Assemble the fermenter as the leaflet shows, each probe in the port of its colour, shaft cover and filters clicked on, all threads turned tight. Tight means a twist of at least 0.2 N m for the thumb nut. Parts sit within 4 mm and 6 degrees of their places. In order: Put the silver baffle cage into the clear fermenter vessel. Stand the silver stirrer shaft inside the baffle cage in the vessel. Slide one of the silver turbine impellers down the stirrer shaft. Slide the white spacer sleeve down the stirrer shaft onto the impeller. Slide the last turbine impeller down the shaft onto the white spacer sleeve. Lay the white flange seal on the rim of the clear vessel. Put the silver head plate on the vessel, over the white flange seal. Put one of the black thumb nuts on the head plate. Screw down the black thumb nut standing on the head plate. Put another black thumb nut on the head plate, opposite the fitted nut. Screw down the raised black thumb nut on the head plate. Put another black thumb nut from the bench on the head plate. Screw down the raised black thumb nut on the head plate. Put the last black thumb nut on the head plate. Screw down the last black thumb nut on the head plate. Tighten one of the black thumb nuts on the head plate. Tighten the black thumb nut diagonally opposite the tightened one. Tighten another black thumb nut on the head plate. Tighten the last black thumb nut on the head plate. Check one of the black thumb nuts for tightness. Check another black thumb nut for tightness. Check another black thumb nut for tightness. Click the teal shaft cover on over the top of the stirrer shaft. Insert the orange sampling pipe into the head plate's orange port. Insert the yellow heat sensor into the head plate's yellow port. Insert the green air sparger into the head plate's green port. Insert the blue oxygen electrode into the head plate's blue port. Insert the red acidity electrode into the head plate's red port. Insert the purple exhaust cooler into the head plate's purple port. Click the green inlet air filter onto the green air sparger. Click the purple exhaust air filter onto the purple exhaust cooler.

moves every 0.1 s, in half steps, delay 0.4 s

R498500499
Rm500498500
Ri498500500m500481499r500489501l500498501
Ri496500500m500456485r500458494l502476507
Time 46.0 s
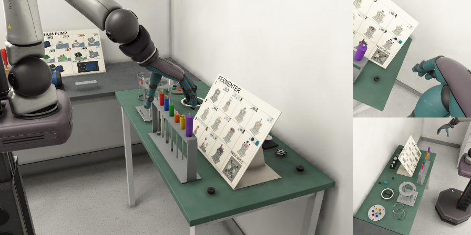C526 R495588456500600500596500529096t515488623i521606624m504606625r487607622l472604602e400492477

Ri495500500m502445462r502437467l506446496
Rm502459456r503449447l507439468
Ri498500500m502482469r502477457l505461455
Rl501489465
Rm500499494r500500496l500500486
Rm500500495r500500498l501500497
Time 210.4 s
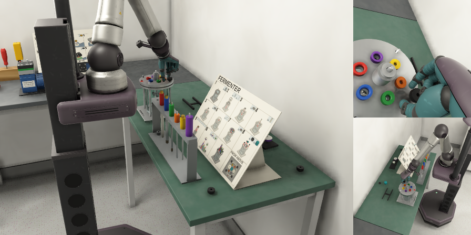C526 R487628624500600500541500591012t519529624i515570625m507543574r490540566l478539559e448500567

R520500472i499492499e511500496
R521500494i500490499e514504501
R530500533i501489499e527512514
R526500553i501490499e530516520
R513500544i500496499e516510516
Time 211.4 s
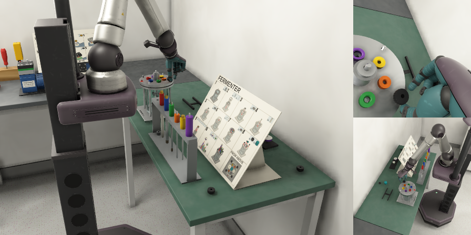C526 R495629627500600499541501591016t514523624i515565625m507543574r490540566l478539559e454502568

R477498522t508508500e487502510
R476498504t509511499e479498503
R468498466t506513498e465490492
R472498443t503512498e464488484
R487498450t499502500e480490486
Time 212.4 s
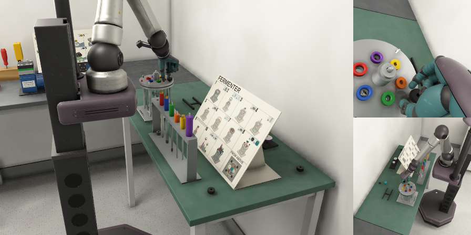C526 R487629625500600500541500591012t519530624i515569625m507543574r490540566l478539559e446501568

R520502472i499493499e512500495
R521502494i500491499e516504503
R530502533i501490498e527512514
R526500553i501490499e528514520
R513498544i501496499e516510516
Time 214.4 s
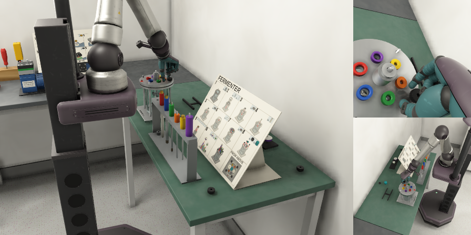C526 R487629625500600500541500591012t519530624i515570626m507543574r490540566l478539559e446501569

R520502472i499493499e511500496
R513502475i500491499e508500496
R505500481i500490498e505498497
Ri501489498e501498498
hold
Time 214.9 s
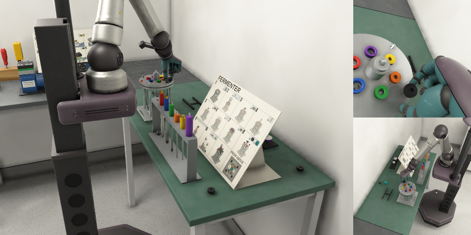C526 R491629623500600500540500592020t515525625i515575626m507543574r490540566l478539559e449501568

Ri501491498
Ri501491499
hold
R499498507i501492499
R514498540
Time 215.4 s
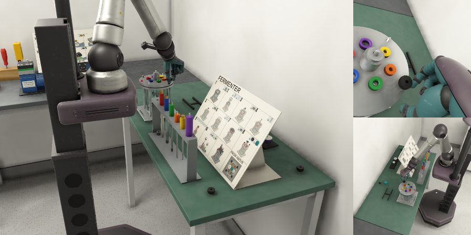C526 R493629620500600500541500591017t515525625i514571625m507543574r490540566l478539559e450501567

R522500562
R512498554i501497499
R497498532i500503500
R483498512i500506501
R476498507t502504499i499506501
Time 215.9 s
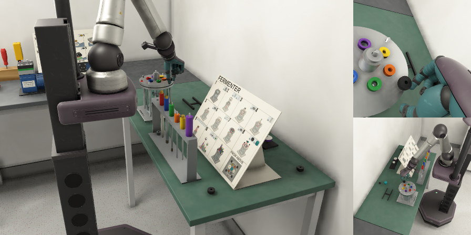C526 R494629621500600499541500591015t515525625i515565625m507543574r490540566l478539559e450501568

R473500511t504505499i499504501
R473498514t506506499
R476498519t508508499
R477498512t509510499
R471498479t507512498
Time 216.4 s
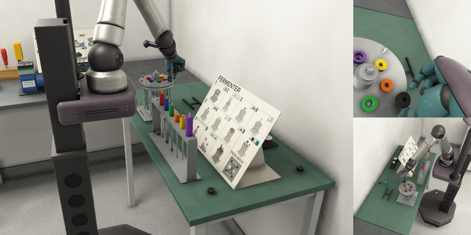C526 R494629628500600499541501591020t510521625i516567625m507543574r490540566l478539559e452502570

R468498448t504512498
R482498446t500505499
R500498466t497498501
R516500484t496495501
R525500489
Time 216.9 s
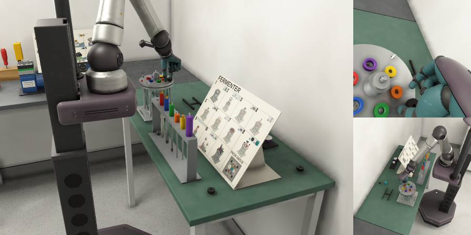C526 R489629630500600499541501591017t518524624i515569625m507543574r490540566l478539559e449502571

R527500483
R526500478i500496499
R522500474i500493499
R520502482i500491498
R525502520i501490498
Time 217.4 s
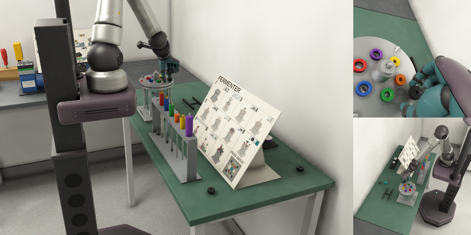C526 R488629624500600500540500592018t516525624i515573626m507543574r490540566l478539559e447501569

R529500550i501490498
R517500548i501492499
R500498528i500500501
R484498510i499504501
R474498507
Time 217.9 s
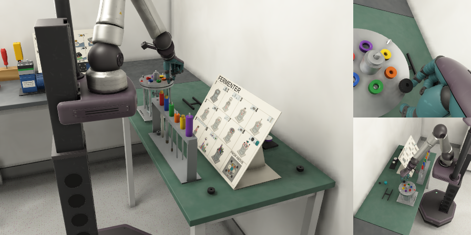C526 R493629622500600500541500591018t515524624i515571625m507543574r490540566l478539559e450501568

R473498511t504505500
R472498516
R478498521t507508500
R477498512t508510499
R471498479t507512499e460496501
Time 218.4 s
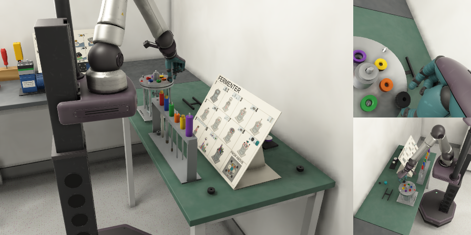C526 R494630628500600499541501591020t511521624i515568625m507543574r490540566l478539559e452503570

R469498446t504513498e455490492
R482498446t501507499e468490489
R500498466t497498500e492496494
R516500484t496495501e510500498
R525500489i500498500e518502500
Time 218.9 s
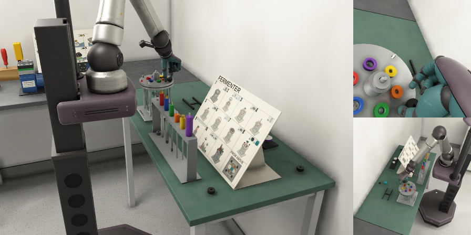C526 R489630630500600499541501591018t518524625i515569625m507543574r490540566l478539559e449503571

R527500483i500497500e518500500
R526500478t500499500i500495500e517500498
R520500472t500499500i500493499e513500497
R520502482i500491499e513502500
R525500520i500490498e522510511
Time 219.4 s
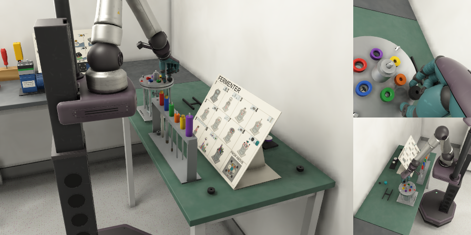C526 R488629624500600500540500592017t515526624i515573626m507543574r490540566l478539559e446502570

R529500550i501490498e528516520
R516500550i501493499e519512518
R500500528i500501500e504506511
R483498512i500504501e489502504
R474498507e482500503
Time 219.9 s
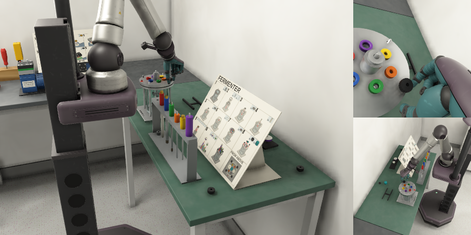C526 R493630622500600500541500591018t515524625i514571626m507543574r490540566l478539559e449502570

R471498510t504505499e482500503
R472498516e483500504
R474498522t507507500e486502507
R472498516t508509499e483500504
R460498483t509512499e471494494
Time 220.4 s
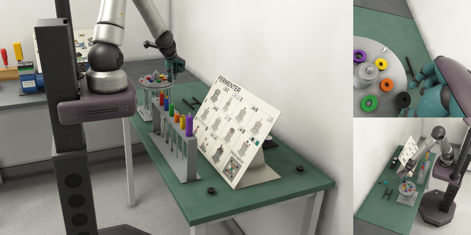C526 R494630628500600499541501591020t510521625i515568625m507543574r490540566l478539559e450503572

R454498455t509515498i502493499e466488485
R464498455t506514498i503488498e476490485
R481498469t500504499i503500499e496494489
R509500479t497504499i502496499m500500498r500500499l501500499e515500497
R526500488t497508498i501494498m500500497r500500497l501500497e523502501
